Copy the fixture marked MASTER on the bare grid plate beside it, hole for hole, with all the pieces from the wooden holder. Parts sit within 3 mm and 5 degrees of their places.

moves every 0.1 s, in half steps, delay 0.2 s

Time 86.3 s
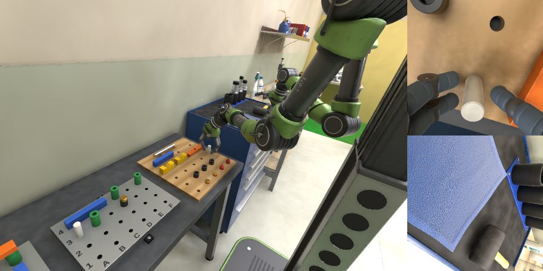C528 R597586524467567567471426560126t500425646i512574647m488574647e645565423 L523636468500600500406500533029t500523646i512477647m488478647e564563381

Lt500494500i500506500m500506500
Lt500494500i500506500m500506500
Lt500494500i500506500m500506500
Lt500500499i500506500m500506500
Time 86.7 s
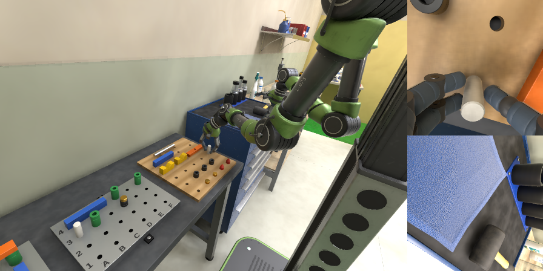C528 R597586524467567567471426560126t500425646i512574647m488574647e645565423 L523636468500600500406500533013t500515646i512485647m488485647e564563381

Lt500496498i500503499m500503499
Lt500492496i500505497m500505497
Lt500487495i500506496m500506496
Lt500489496
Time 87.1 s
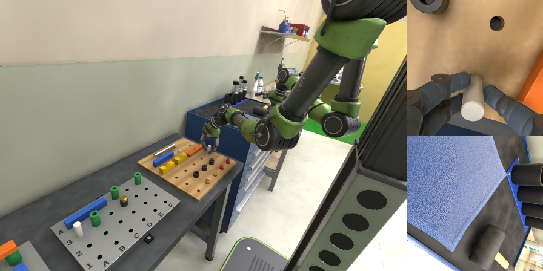C528 R597586524467567567471426560126t500425646i512574647m488574647e645565423 L523636468500600500406500533010t500515646i512488648m488488648e564563381

Li500507497m500508497
Li500508497
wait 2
L502488499
L502474499
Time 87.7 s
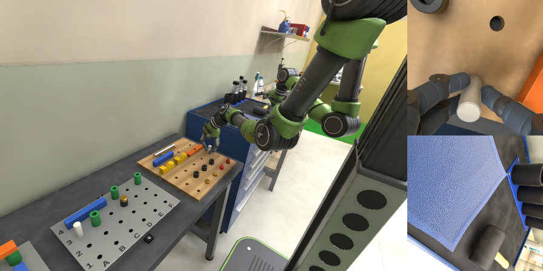C528 R597586524467567567471426560126t500425646i512574647m488574647e645565423 L523636468500600500406500533008t500512645i512487646m488488647e564563381

L501454497
L501440496
L495444485500496500500
L487458469500492500500
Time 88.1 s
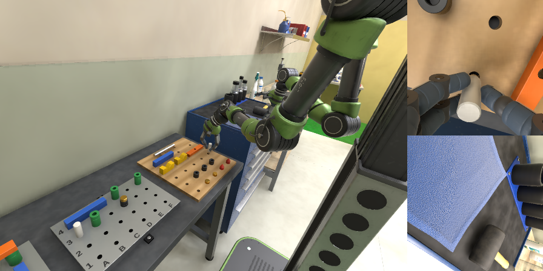C528 R597586524467567567471426560126t500425646i512574647m488574647e645565423 L523632468500600500406500533008t500512645i512487646m488488647e565563381

L472478440500482500500
L458490411500474500500
L445496382499466498500
L438498363499460498500
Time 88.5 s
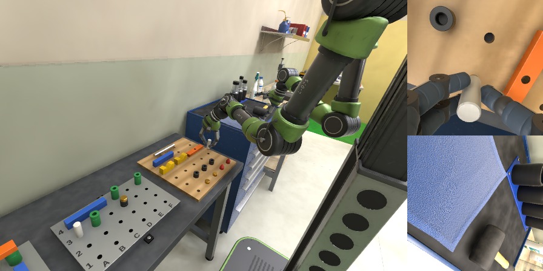C528 R597586524467567567471426560126t500425646i512574647m488574647e645565423 L520625462500600500404500527007t500512645i512487646m488488647e565564377

L432498352499458498500
L432500350500456500500
L432500350500456500500
L432500350498456501500
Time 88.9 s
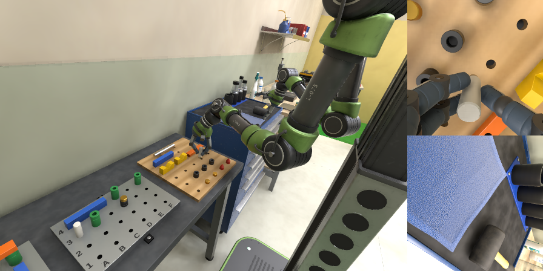C528 R597586523467567567471426560126t500425646i512574647m488574647e645565423 L509625439501600501400501504007t500512645i512487646m488488647e567567364

L432498350497456499500
L432498350497456499500
L432498350500456500500
L431500348498456501500
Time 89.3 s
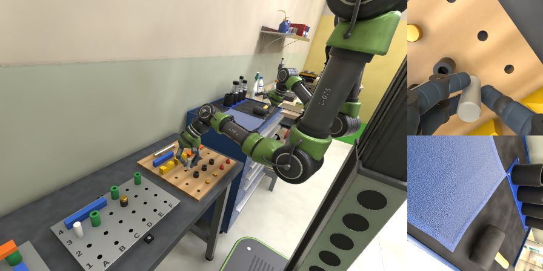C528 R597586523467567567471426560126t500425646i512574647m488574647e645565423 L497625414502600501402502478007t500512645i512487646m488488647e572568355

L431500348498456501500
L432500350498458501500
L436504362498460501500
L444510378498464501500
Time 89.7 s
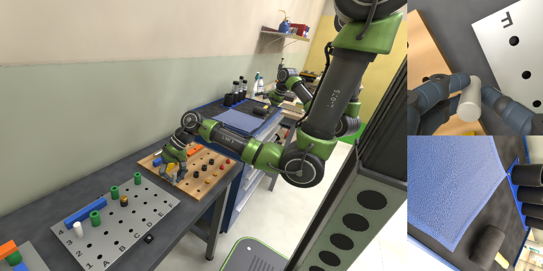C528 R597586523467567567471426560126t500425646i512574647m488574647e645565423 L485625388503600502412503453007t500512645i512487646m488488647e574568353

L457512409498472501500
L471510438498482501500
L486506467
L495502485
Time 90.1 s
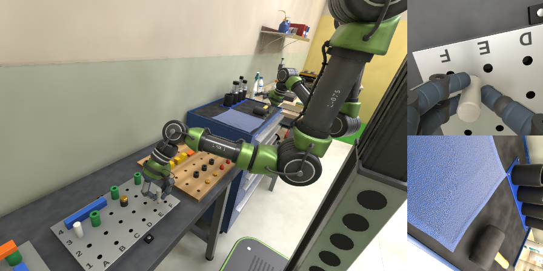C528 R597586523467567567471426560126t500425646i512574647m488574647e645565423 L476627369503600503423504437007t500512645i512487646m488488647e571568354

hold
hold
hold
hold
L502502499
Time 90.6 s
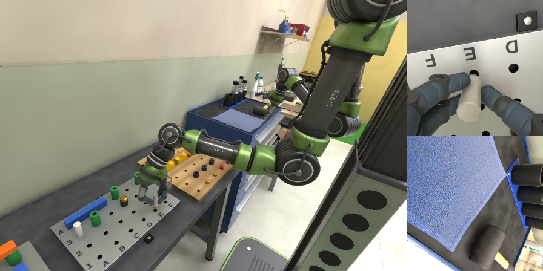C528 R597586523467567567471426560126t500425646i512574647m488574647e645565423 L475627366502600502424503435007t500512645i512487646m488488647e570568354

L502508499
L502512499
L502512499
L502512499
L502514499
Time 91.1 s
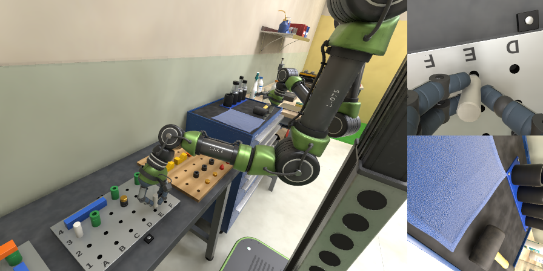C528 R597586523467567567471426560126t500425646i512574647m488574647e645565423 L474629366502600502424503435007t500512645i512487646m488488647e570568354

L502514499
L502514499t500492497m500509496
L502514499
L501512497
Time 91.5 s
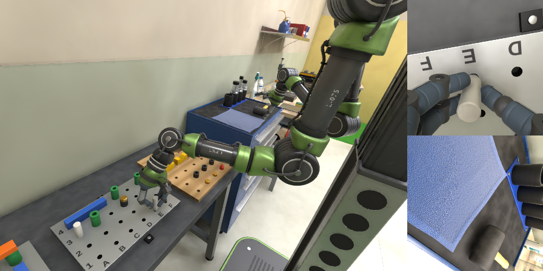C528 R597586523467567567471426560126t500425646i512574647m488574647e645565423 L474631366502600502424503435007t500512645i512487646m488488647e570568354

L501508497
hold
hold
hold
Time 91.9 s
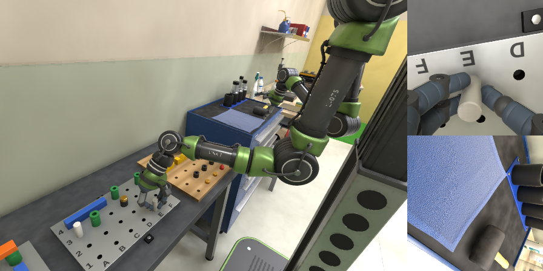C528 R597586523467567567471426560126t500425646i512574647m488574647e645565423 L474634366502600502424503435007t500512645i512487646m488488646e569568354

hold
hold
L504500501
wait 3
Lt500494498i500506498m500506498
L502498499t500498499i500502499m500502499
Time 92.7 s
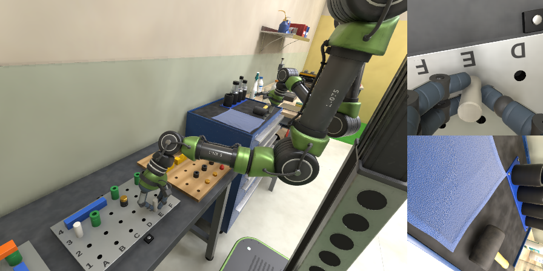C528 R597586523467567567471426560126t500425646i512574647m488574647e645565423 L475634366502600502424503435007t500512645i512487646m488488646e569568354

Lt500501500i500499500m500499500
L502494499t500502500i500498500m500498500
L502486499t500503500i500496500m500497500
L502472499t500504500i500496500m500496500
L503450501t500511500i500489500m500489500
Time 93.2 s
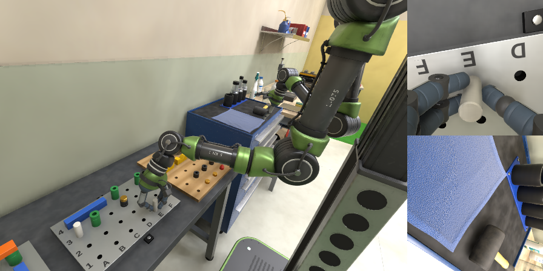C528 R597586523467567567471426560126t500425646i512574647m488574647e645565423 L475634366502600502424503435011t500514645i512486646m488487646e569568354

L503432509500502500500i500491500
L511430532500510500500
L519440559500522500500
L530464596500536500500
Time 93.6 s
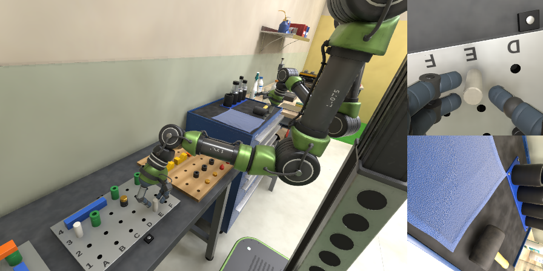C528 R597586523467567567471426560126t500425646i512574647m488574647e645565423 L475627367502600502424503435029t500523646i512477646m488478646e570568354

L539482626500546500500
L546494647500552500500
L547498655501556502500
L548498659503558501500
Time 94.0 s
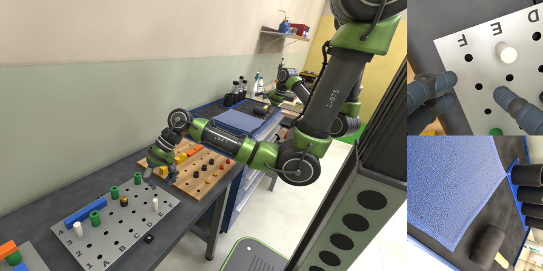C528 R597586523467567567471426560126t500425646i512574647m488574647e645565423 L479619381502600501414502450034t500526646i512475646m488475646e571568354

L549500661503558501500
L549498661503558501500
L549500661502558499500
L549500661502558499500
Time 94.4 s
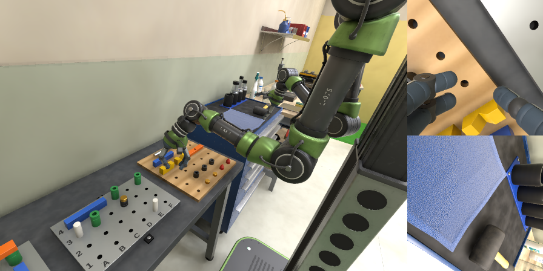C528 R597586523467567567471426560126t500425646i512574647m488574647e645565423 L487619408501600500402501481034t500526646i512475646m488475646e570568356

L549502661502558499500
L549512661503560501500
L548526659503558501500
L544544648503554501500
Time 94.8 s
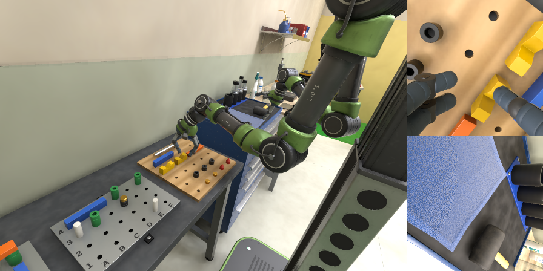C528 R597586523467567567471426560126t500425646i512574647m488574647e645565423 L495619435501600499401501515034t500526646i512475646m488475646e564567365

L540552630504548501500
L531548597504536501500
L521534565504524501500
L510518535502512499500
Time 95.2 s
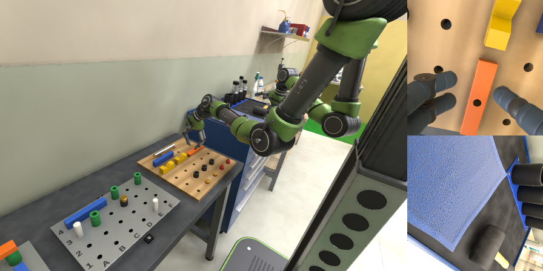C528 R597586524467567567471426560126t500425646i512574647m488574647e645565423 L504627464500600499413500549034t500526646i512475646m488475646e559563380

hold
hold
L501500497
hold
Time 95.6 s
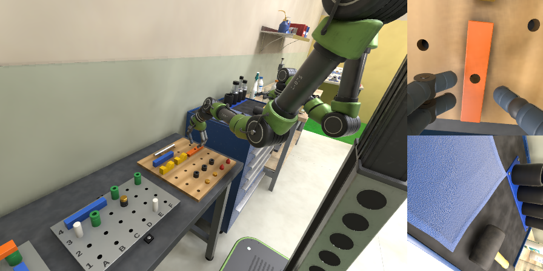C528 R597586524467567567471426560126t500425646i512574647m488574647e645565423 L505630470500600499417500555034t500526646i512475646m488475646e558561384

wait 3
L499498498
hold
hold
L499508496
L499520496
L501532496501502502500
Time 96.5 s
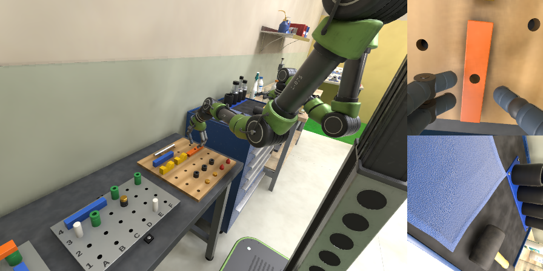C528 R597586524467567567471426560126t500425646i512574647m488574647e645565423 L505630470500600500417500555034t500526646i512475646m488475646e558561384

L501538497
L501536497
L501530497
L501518497
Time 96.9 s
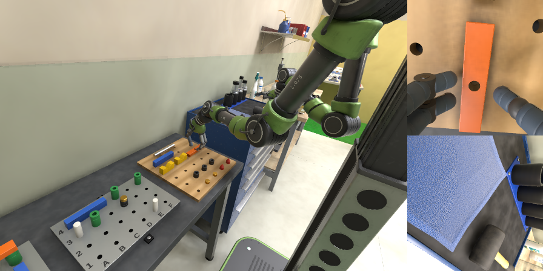C528 R597586524467567567471426560126t500425646i512574647m488574647e645565423 L505636470500600500417500556034t500526646i512475646m488475646e557561385

hold
L501502497
hold
hold
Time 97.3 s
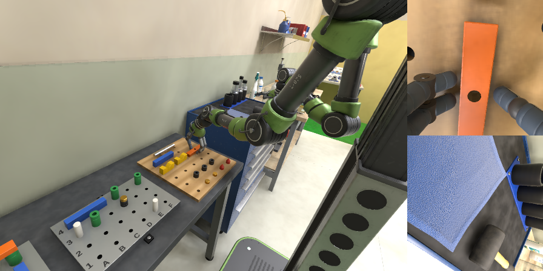C528 R597586524467567567471426560126t500425646i512574647m488574647e645565423 L505639470500600500417500556034t500526646i512475646m488475646e557561385

Lt500495500i500505500m500505500
hold
Lt500495500
Lt500495500i500505500m500505500
Lt500495500i500505500m500505500
